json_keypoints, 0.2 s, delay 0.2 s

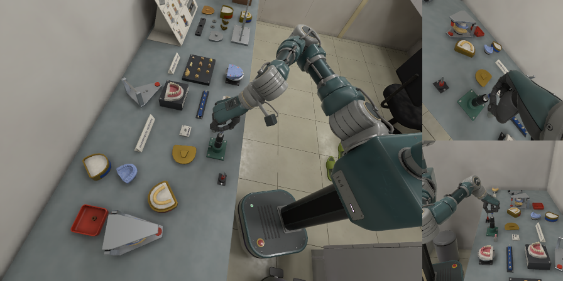R 421 -249 135, 1 1 -100, 100 1 1, 0, tips 16 40 106, 19 50 107, 6 45 63, -10 43 56, -22 41 51. Base. Camera 565 93 693, -16 -47 -87, -98 14 10
{"arm": {"points": [420.4, -250.1, 254.8, 411.1, -249.4, 134.8, 431.1, -249.2, 134.9], "thumb": [16.3, 40.1, 105.6], "index": [19.4, 50.3, 106.9], "middle": [6.3, 44.8, 63.2], "ring": [-9.8, 42.5, 56.3], "little": [-22.1, 41.5, 51.3]}, "base": [0.0, 0.0, 0.000]}

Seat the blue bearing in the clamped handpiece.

{"arm": {"points": [419.9, -249.5, 260.4, 407.5, -248.9, 140.3, 433.9, -248.7, 140.5], "thumb": [17.1, 31.5, 106.3], "index": [17.4, 62.3, 107.9], "middle": [6.3, 43.7, 73.7], "ring": [-9.8, 40.5, 64.4], "little": [-21.1, 39.5, 58.4]}, "base": [0.1, 0.0, 0.000]}
